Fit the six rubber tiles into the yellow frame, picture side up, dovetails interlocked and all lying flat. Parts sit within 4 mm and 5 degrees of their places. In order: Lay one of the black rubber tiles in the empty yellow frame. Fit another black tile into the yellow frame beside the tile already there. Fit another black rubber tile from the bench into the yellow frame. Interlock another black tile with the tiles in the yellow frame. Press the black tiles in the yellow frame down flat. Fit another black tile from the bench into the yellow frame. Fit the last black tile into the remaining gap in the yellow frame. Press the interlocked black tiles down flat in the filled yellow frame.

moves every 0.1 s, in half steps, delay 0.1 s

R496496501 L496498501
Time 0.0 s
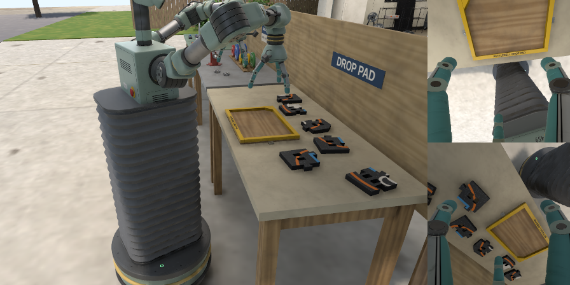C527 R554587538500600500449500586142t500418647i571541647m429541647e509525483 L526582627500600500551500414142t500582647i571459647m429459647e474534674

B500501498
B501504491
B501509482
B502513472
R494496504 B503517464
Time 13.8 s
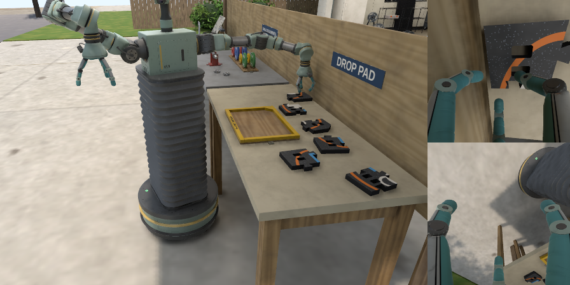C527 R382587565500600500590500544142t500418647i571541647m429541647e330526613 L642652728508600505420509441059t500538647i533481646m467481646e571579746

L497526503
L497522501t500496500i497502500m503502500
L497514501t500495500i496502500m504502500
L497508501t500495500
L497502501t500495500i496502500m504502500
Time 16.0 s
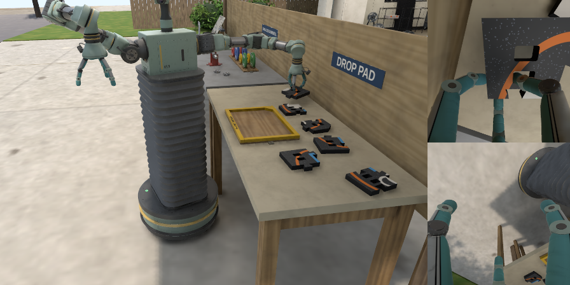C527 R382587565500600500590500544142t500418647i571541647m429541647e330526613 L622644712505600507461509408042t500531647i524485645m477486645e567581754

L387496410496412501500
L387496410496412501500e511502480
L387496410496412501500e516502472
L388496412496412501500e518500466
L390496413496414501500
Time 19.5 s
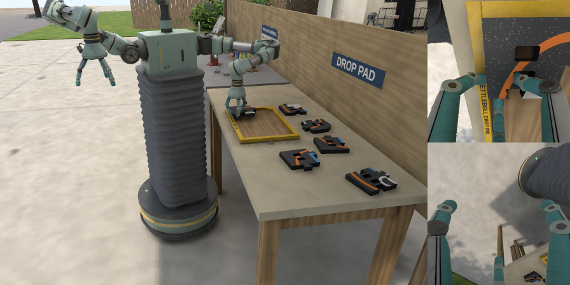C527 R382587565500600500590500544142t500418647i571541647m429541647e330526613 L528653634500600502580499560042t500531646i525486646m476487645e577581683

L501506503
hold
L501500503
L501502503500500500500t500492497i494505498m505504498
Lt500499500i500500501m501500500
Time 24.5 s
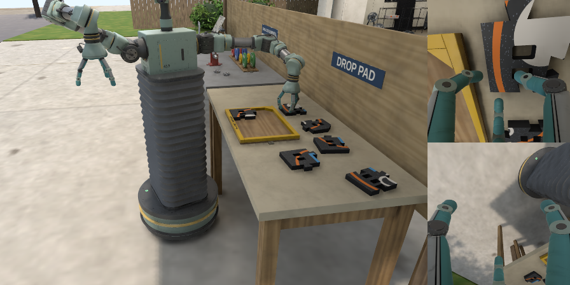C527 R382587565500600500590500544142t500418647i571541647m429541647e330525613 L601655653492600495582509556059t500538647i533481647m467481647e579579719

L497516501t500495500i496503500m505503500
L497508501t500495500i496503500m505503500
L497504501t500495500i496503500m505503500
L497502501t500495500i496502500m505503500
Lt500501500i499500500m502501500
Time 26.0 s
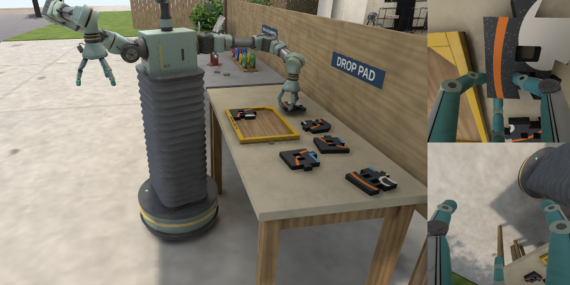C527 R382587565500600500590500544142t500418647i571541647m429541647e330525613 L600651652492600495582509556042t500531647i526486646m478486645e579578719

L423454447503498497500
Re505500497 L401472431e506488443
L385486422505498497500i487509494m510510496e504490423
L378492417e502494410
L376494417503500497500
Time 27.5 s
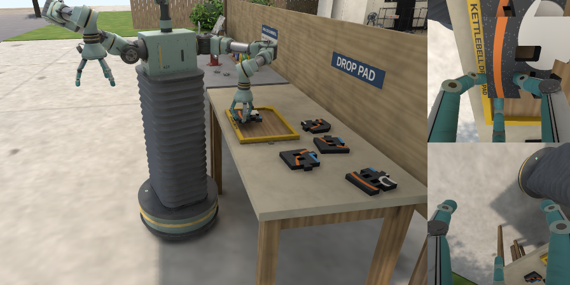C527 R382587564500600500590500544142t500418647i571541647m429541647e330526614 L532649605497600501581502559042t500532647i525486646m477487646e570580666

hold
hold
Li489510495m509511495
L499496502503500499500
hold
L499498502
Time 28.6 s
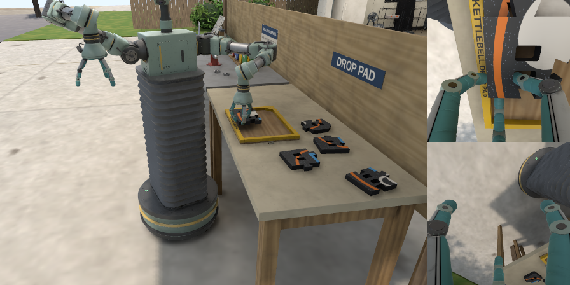C527 R382587565500600500590500544142t500418647i571541647m429541647e330526614 L532651604497600502580501560042t500532647i525487646m477488646e569581664

L499510502
L499510504
L499508504499500502500
L499506504
L501504504
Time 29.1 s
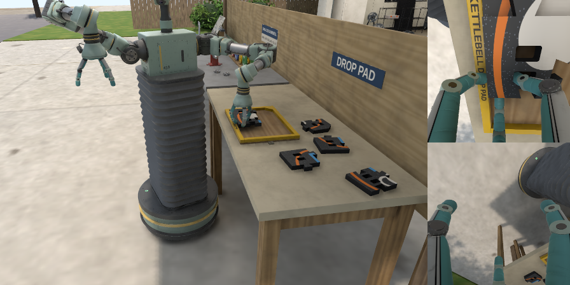C527 R382587564500600500590500544142t500418647i571541647m429541647e330526614 L532654604497600501579502561042t500532647i525487646m476488646e569583664

hold
L501502504t500492497i495505498m504505498
Lt500501500i500501500m501500500
L499492504t500502500i502499500m499499500
L499480502t500502500i503499501m498499500
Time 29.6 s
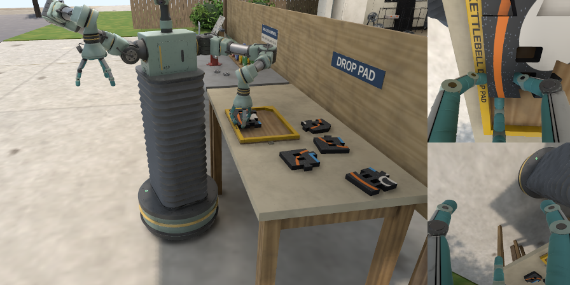C527 R382587565500600500590500544142t500418647i571541647m429541647e330526614 L532655604496600501579502561043t500533647i525487645m475487646e569583664

L503470505500504500500t500503499i504498500m497498499
L507466511498514499500t500503500i503499500
L514472521499524497500t500501500i503498500m495497500
L523478531499528496500
L530486537499530496500t500499500i502498501m497497501
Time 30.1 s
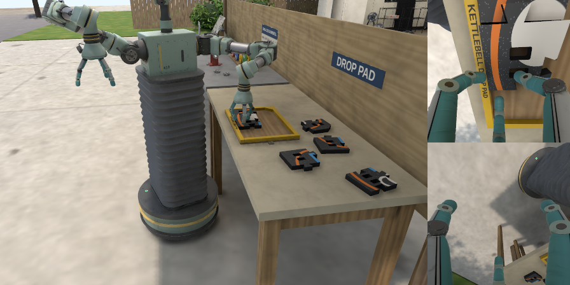C527 R382587565500600500590500544142t500418647i571541647m429541647e330526614 L533650606497600501584502555052t500537647i529484646m472485646e570580666

L533494540499530496500
L525506534499526497500
L513518519499518497500
L503526509501510498500
L501528504500506500500
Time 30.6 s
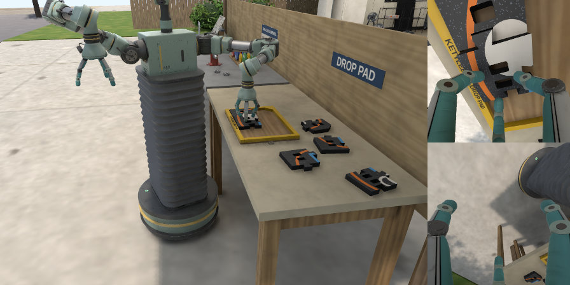C527 R382587565500600500590500544142t500418647i571541647m429541647e330526614 L539650613500600501594500535056t500536647i531482647m469482647e573578673

L501528504500502500500
L503528505
L504530506
Li500499502
hold
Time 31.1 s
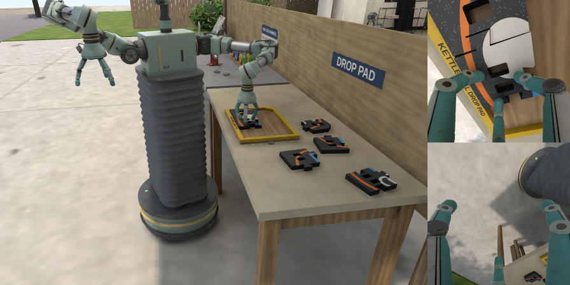C527 R381587565500600500590500544142t500418647i571541647m429541647e330526613 L539653613500600501594500533056t500536646i531483645m469482646e573580673

Li500498502
Li499498502
hold
L503508505t500502501i501497502m497499501
L501482503t500503501m496499501
L500454500i502496501
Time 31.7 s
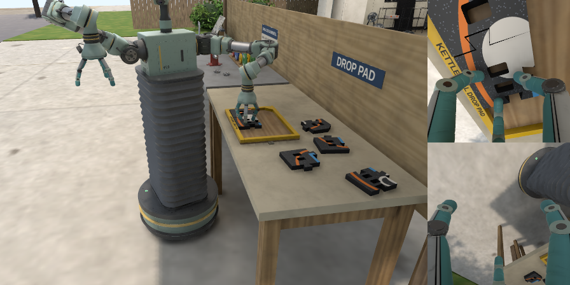C527 R381587565500600500590500544142t500418647i571541647m429541647e331526613 L539654613500600500594500533056t500536646i532483646m469482646e573580673

L498426499t500501500i502498500
L497424501i501501499m501500500
L497438503m501500500e498458499
L499462504e499476497
L499482502e497486495
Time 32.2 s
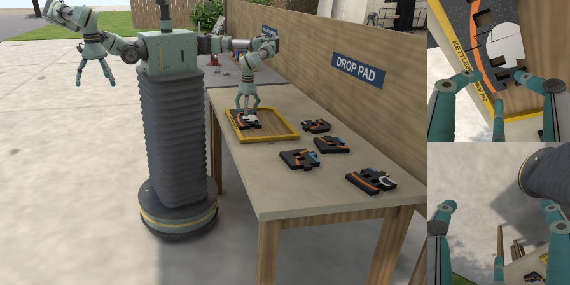C527 R382587565500600500590500544142t500418647i571541647m429541647e330526614 L539641613500600501594499533061t500538647i533481647m467481647e574573674

Le497496495
hold
hold
hold
hold
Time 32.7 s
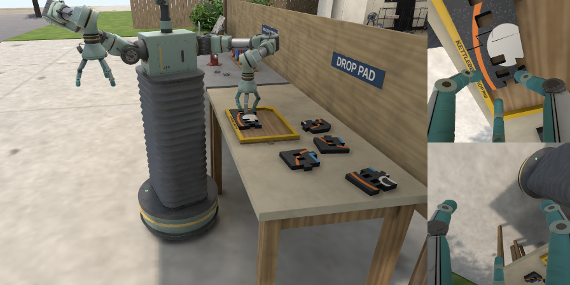C527 R382587564500600500590500544142t500418647i571541647m429541647e330526614 L539639613500600501594499533060t500538647i533481647m467481647e573571674

hold
L501498503
hold
hold
L501498504
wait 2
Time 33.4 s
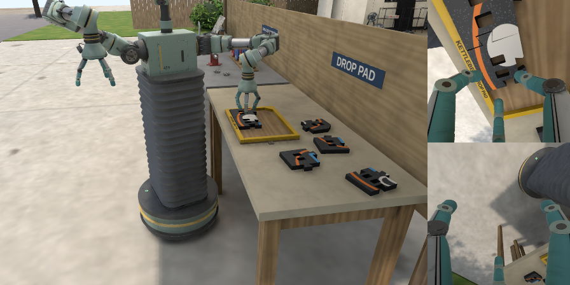C527 R382587565500600500590500544142t500418647i571541647m429541647e330526614 L539639613500600501594499533060t500538647i533481647m467481647e574571674

hold
B502498502
B506494505
B511490508
B516486512
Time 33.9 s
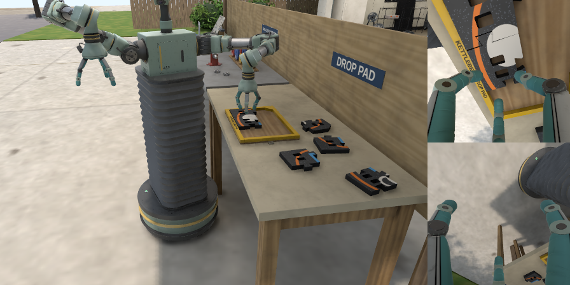C527 R383586563500600500589500545142t500418647i571541647m429541647e330526611 L540639613500600501594500534060t500538647i533481647m467481647e573571673

B521482515
B525478519
L498498499 B529474522
B533471525
B537468527
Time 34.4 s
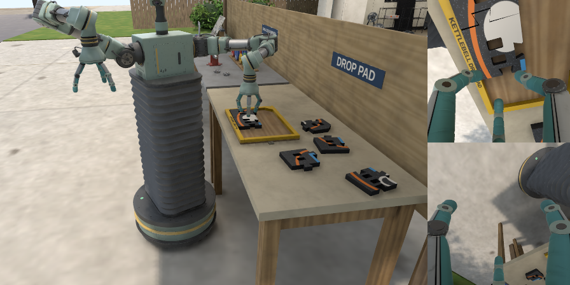C527 R387587542500600500586500551142t500418647i571541647m429541647e332526590 L540639603500600501591500541060t500538647i533481647m467481647e570571666

B540465530
B544462532
B547460534
B549458536
B551457538
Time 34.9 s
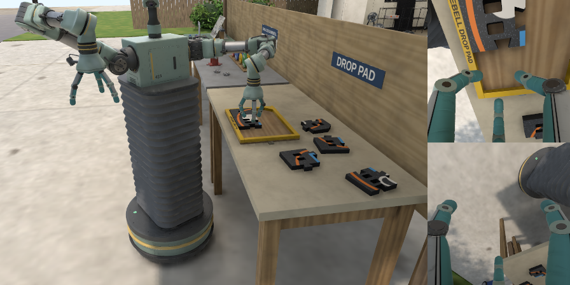C527 R398587507500600500580500561142t500418647i571541647m429541647e338526549 L543639586500600501586499551060t500538647i533481647m467481647e565571653

B553455539
B554454540
B555453541
B556453541
B556453541
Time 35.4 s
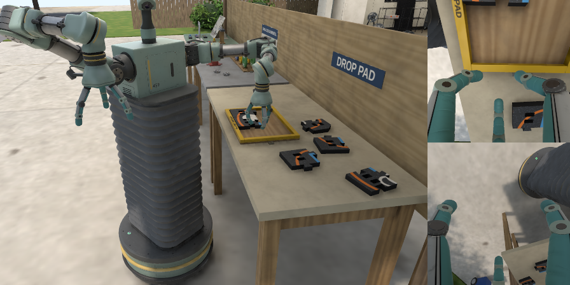C527 R419587466500600500569500572142t500418647i571541647m429541647e352526499 L550639566500600501577499564060t500538647i533481647m467481647e562571636

B556453541
B555453541
B554454540
B552456539
B550457537
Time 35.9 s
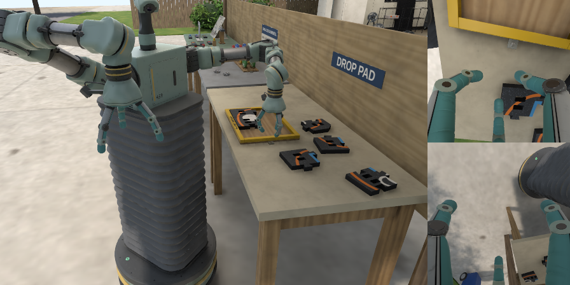C527 R446587427500600500558500582142t500418647i571541647m429541647e375526450 L560639546500600501566499575060t500538647i533481647m467481647e561571618

B548459535
B546461534
B543464532
B539466529
B535469526
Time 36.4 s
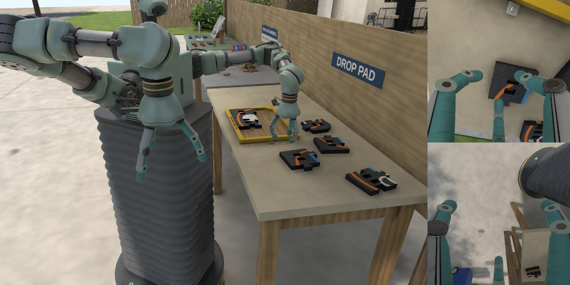C527 R473587399500600500547500589142t500418647i571541647m429541647e400526411 L571639531500600501556499583060t500538647i533481647m467481647e562571602

B531473523
B527477520
B523480517
B518483514
B514487511
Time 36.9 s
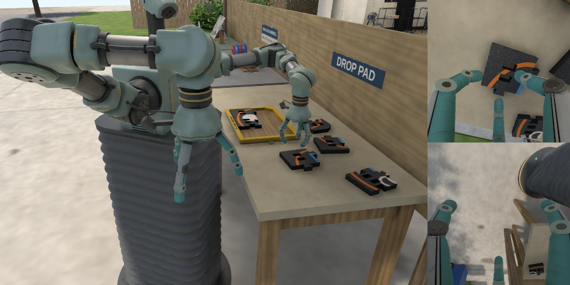C527 R491587383500600500539500592142t500418647i571541647m429541647e418526388 L578639523500600501550499587060t500538647i533481647m467481647e564571592

B509492508
B505496504
hold
hold
hold
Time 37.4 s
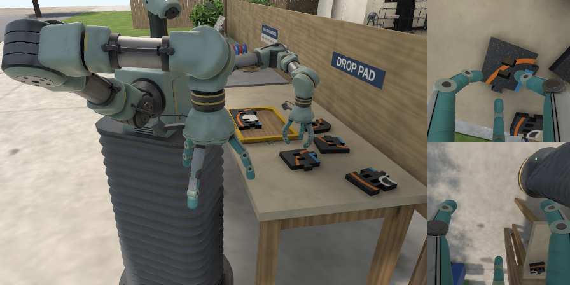C527 R495587380500600500538500593142t500418647i571541647m429541647e424526382 L580639522500600501548499588060t500538647i533481647m467481647e565571590

hold
hold
hold
hold
hold
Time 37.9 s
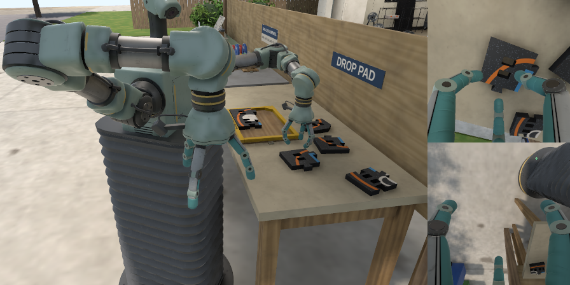C527 R495587380500600500538500593142t500418647i571541647m429541647e424526382 L580639521500600501548499588060t500538647i533481647m467481647e565571589

L499498504
L506500515
L513502530498496499500
L529506558497494501500
L544510584497490501500
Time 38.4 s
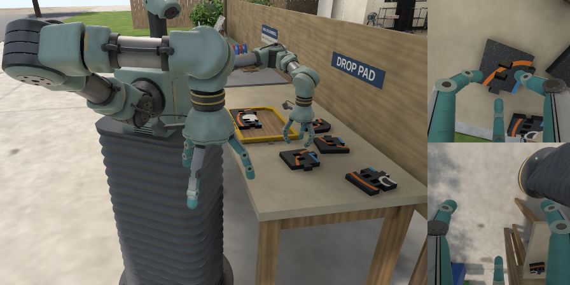C527 R495587380500600500538500593142t500418647i571541647m429541647e424526382 L582640525500600500547500588060t500538647i533481647m467481647e564571591

L556514609496488501500
L564516625496486501500
L570516633496486501500
L570518633496486501500
L570518631496486501500
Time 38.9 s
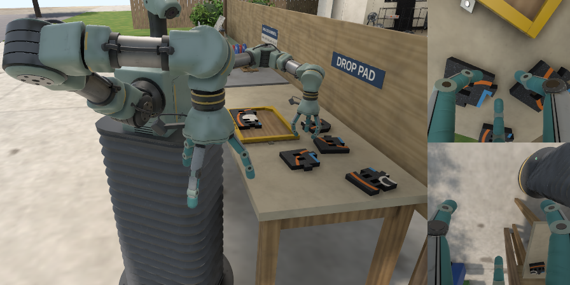C527 R495587380500600500538500593142t500418647i571541647m429541647e424526382 L596644551498600497538504593060t500538647i533481647m467481647e556574607

L570516631496486501500
L570512631496484499500
L568508630496484499500
L561506620496486499500
L554508604496488499500
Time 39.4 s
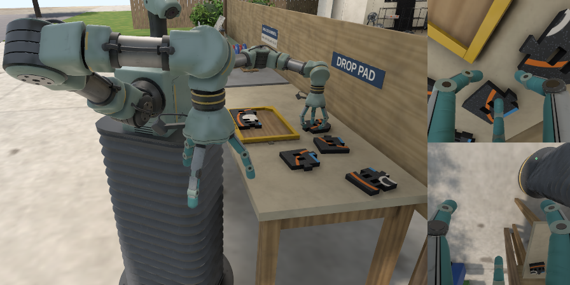C527 R495587380500600500538500593142t500418647i571541647m429541647e424526382 L613647582498600492526508596060t500538647i533481647m467481647e550577615

L538512576498492499500
L526512549
L511508523501498498500
hold
hold
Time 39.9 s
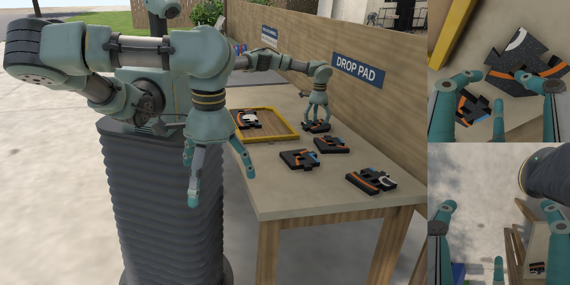C527 R495587380500600500538500593142t500418647i571541647m429541647e424526382 L621650595499600491521510597060t500538647i533481647m467481647e553579612

hold
hold
hold
L499496497
hold
hold
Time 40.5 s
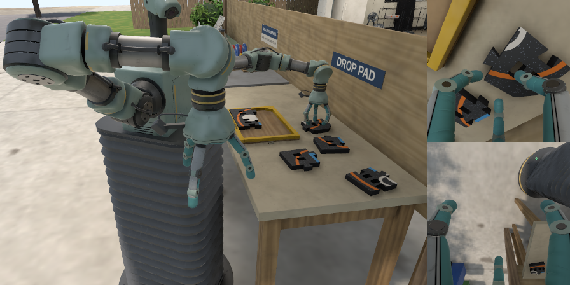C527 R495587380500600500538500593142t500418647i571541647m429541647e424526382 L621650595499600491521509597060t500538647i533481647m467481647e552579613

hold
L497498497
L498502493
L501508492e511498487
L501514490499502502500
L500520494
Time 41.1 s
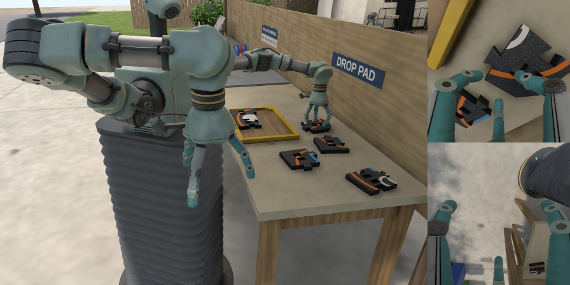C527 R495587380500600500538500593142t500418647i571541647m429541647e424526382 L621652594499600491521509597060t500538647i533481647m467481647e553579612

L497526497
L496526501
L498524499t500495500i496502500m504502500
L498516499t500494500i495502500m505503500
L498510499t500494500i495503500m505503500
